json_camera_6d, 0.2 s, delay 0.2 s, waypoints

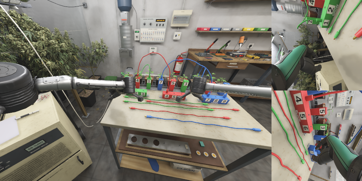R 396 40 563, 71 57 41, -1 -58 82, 12, tips 15 28 125, 16 66 125, 6 44 74, -10 40 66, -22 39 60. L -156 38 558, -71 57 41, 1 59 -81, 12, tips 15 -28 124, 15 -66 126, 7 -43 74, -10 -40 66, -21 -39 59. Base. Head 0 28. Camera 450, 0 -81 -58
{"right": {"position": [0.396, 0.040, 0.563], "rotation": [-0.705, 0.585, 0.402, -0.012, -0.576, 0.817], "gripper": 0.012, "thumb": [0.015, 0.028, 0.125], "index": [0.016, 0.066, 0.125], "middle": [0.006, 0.044, 0.074], "ring": [-0.010, 0.040, 0.066], "little": [-0.022, 0.039, 0.060]}, "left": {"position": [-0.156, 0.038, 0.558], "rotation": [0.705, 0.572, 0.420, 0.006, 0.587, -0.810], "gripper": 0.012, "thumb": [0.015, -0.028, 0.124], "index": [0.015, -0.066, 0.126], "middle": [0.007, -0.043, 0.074], "ring": [-0.010, -0.040, 0.066], "little": [-0.021, -0.039, 0.059]}, "base": [0.000, 0.000, 0.000], "head": [-0.001, 0.492]}

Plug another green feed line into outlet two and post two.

{"right": {"position": [0.396, 0.039, 0.562], "rotation": [-0.705, 0.585, 0.402, -0.012, -0.576, 0.817], "gripper": 0.012, "thumb": [0.015, 0.028, 0.125], "index": [0.016, 0.066, 0.125], "middle": [0.007, 0.043, 0.074], "ring": [-0.010, 0.040, 0.066], "little": [-0.021, 0.039, 0.060]}, "left": {"position": [-0.156, 0.038, 0.558], "rotation": [0.704, 0.574, 0.419, 0.004, 0.586, -0.810], "gripper": 0.013, "thumb": [0.013, -0.027, 0.124], "index": [0.015, -0.067, 0.125], "middle": [0.006, -0.043, 0.074], "ring": [-0.010, -0.040, 0.066], "little": [-0.021, -0.039, 0.059]}, "base": [0.022, -0.001, -0.078], "head": [-0.001, 0.492]}
